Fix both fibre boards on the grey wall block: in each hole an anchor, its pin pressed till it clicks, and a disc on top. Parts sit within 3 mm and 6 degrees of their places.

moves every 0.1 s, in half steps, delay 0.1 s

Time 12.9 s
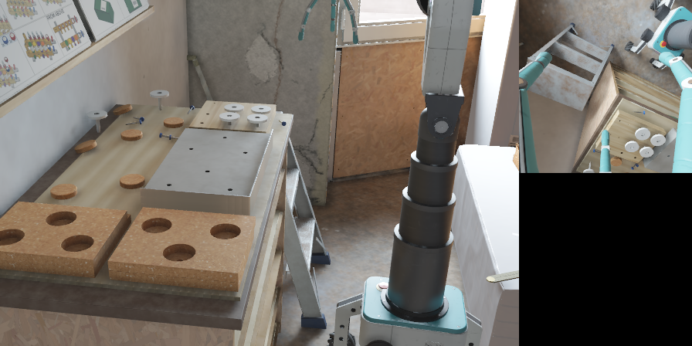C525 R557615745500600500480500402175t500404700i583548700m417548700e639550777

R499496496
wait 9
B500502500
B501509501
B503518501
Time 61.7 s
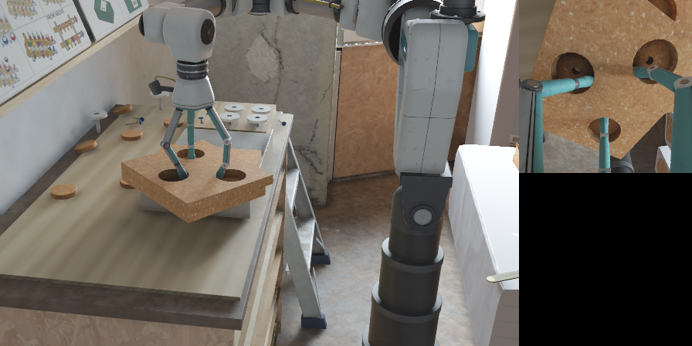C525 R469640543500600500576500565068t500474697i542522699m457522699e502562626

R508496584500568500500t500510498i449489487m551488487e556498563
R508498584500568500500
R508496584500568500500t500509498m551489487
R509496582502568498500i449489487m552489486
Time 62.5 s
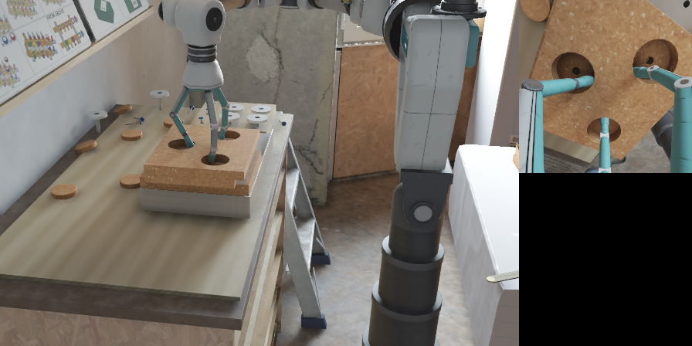C525 R472640576500600500598500481069t500473697i542522699m457522699e522562646

R508496584500568500500t500506499
R509496582500568500500
R509496582500568500500
R509496582502568500500
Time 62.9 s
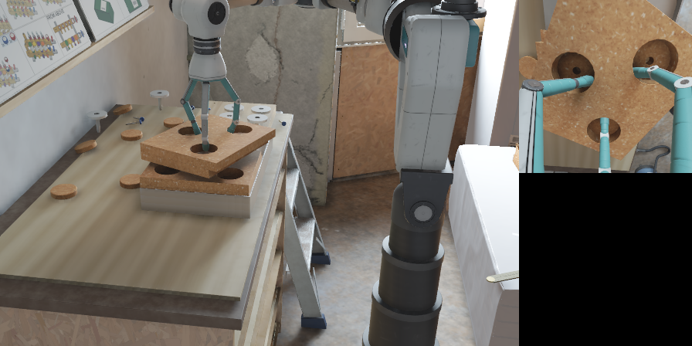C525 R473640591500600500582500442069t500473697i542522699m457522699e533563654

R508496584502568500500
R508496584502568500500
R508494584502568500500
R509496582502568500500
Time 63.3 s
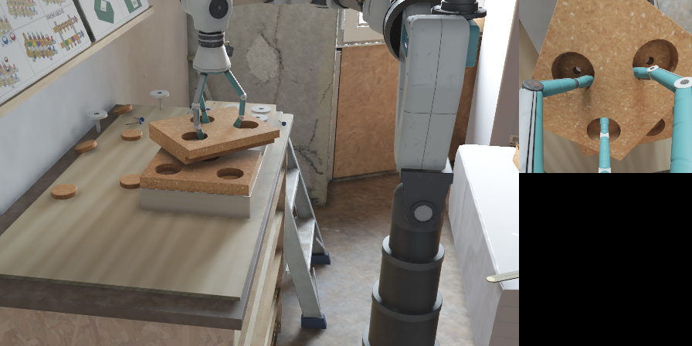C525 R474640604500600500555500417069t500473697i542522699m457522699e544563659

R509496582500568500500
R509496582500568500500
R508496584500568500500
R507502579502564500500
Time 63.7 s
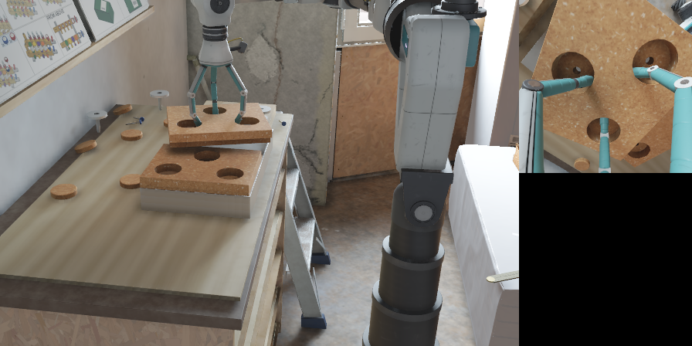C525 R476640621501600500511500401069t500473697i542522699m457522699e553564662

R504526554502546500500
R503546525
R503542505
hold
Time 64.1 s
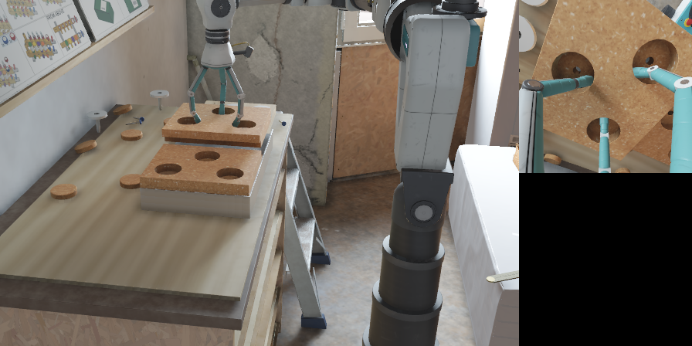C525 R477644631501600500486500401069t500473697i542522699m457522699e558566664

hold
hold
hold
R501508496e500516500
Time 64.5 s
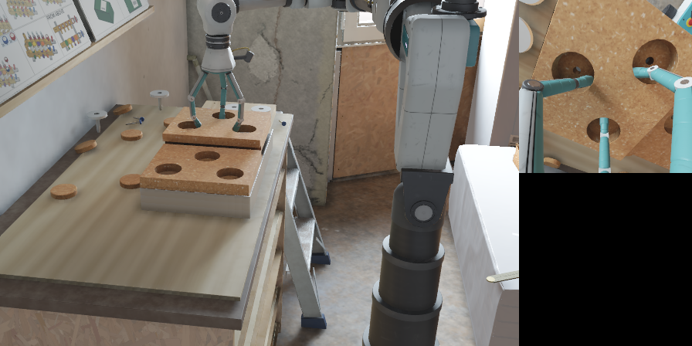C525 R477647631500600501486501401069t500473698i542522699m457522699e559567664

R499518496e500520500
R501526496e498518500
R501522496e500508500
R508514492e504504501
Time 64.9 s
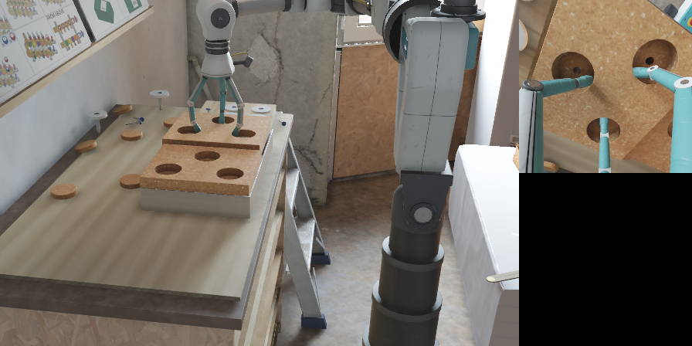C525 R476651631501600501486501401069t500473698i542522699m457522699e558569664

R511506486500502502500t500504499i462486491m538486491e508500502
R511498488t500501500i486498499m514497499
Rt500499500i500501500m500501500
R505498495i501503500m499502500
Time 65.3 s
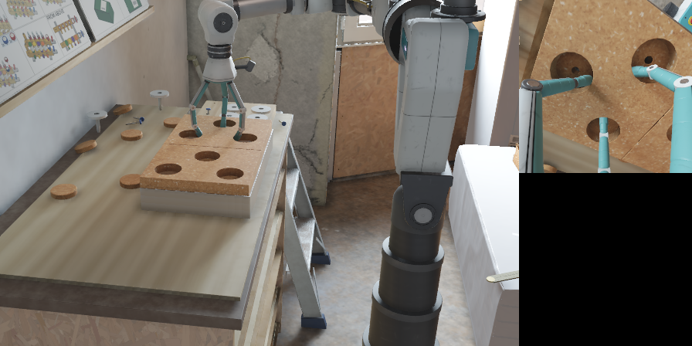C525 R478653629500600500485500401071t500472698i543521699m456522699e559569664

Rt500499500i501502500m499502500
Rt500498500i501502500m499502500
Rt500492500i504504500m497504500
Rt500480501i508507500m491507500
Rt500475501i512508500m488509500
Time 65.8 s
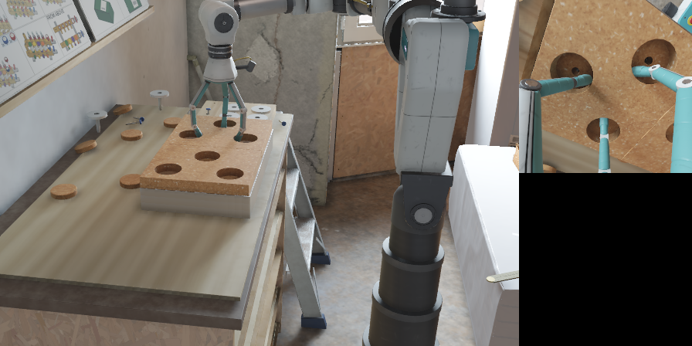C525 R478653629500600500485500401078t500468698i546524699m453525699e559569664

Rt500476501i514509500m486509500
Rt500483501i512507500m490507500
Ri506504500m495503500
Rt500496500i500501500m500501500
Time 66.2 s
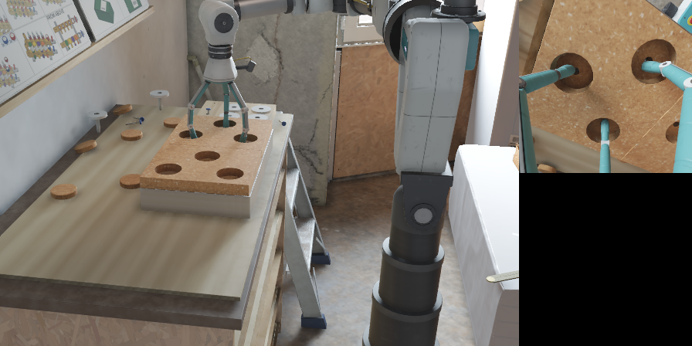C525 R478653629500600500485500401124t500438699i562535699m438535700e559569664

Ri497499500m503499500
Rt500499500i496498500m504498500
Ri496498500m504497500
Ri497498500m503498500
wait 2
R497470503500498500500
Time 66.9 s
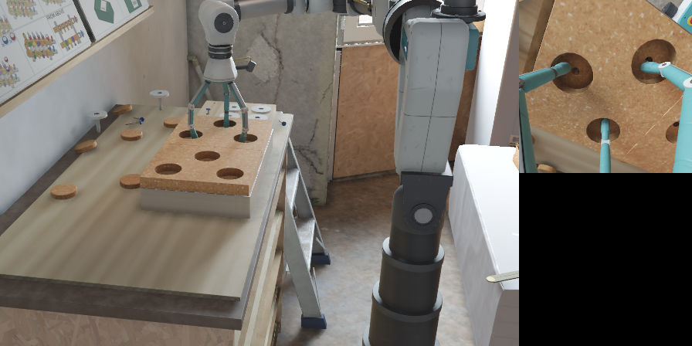C525 R478653629500600500485500401121t500433700i558534699m442534699e559569664

R490446516t500502500i497498500m503499500
R473440549503496503500t500508500i492495500m507496500
R453456584505494503500t500512500i489494500m511494500
R439474609507490506500t500512500i489494500m510494500
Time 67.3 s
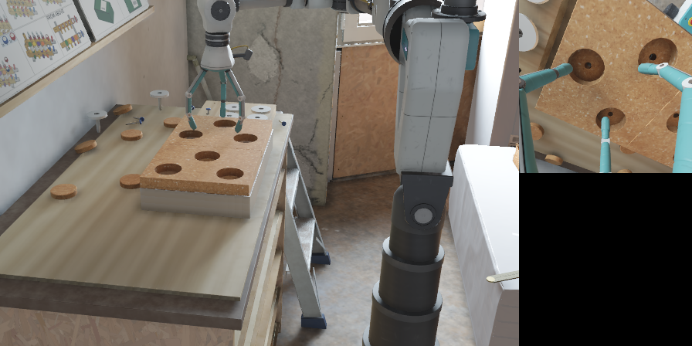C525 R476646632500600501486500401114t500436700i555531699m445532699e559568664

R433484618507490506500t500512500i489494500m510494500
R435486619509488506500t500511500i490494500m510494500
R435486619510488508500t500512499i485491499m516491499
R435488619514484509500t500501500i499499500m501499500
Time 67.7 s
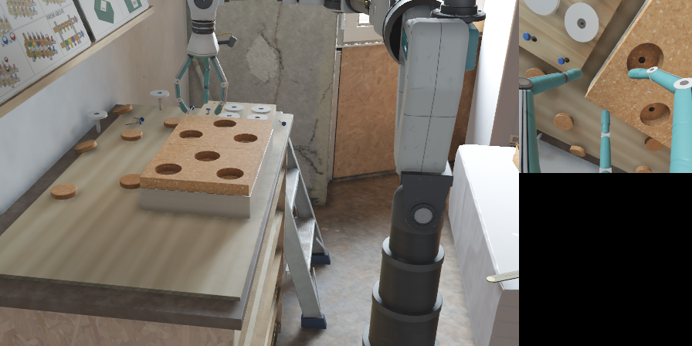C525 R464643653497600504492504400082t500453700i541523699m458524699e555567663

R435492619518480512500t500504500i496498500m504497500
R435496617523472515500t500498501i504503501m496502501e471494492
R437500617531464519500
R437500617538456521500t500498500
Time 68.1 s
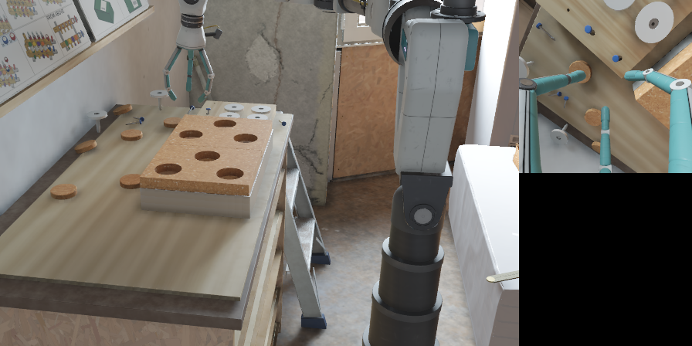C525 R451642678488598513506514401071t500458700i536521699m464521700e549567661

R438504615545452520500
R438508613551450519500
R438512613556448516500
R438512613558450515500
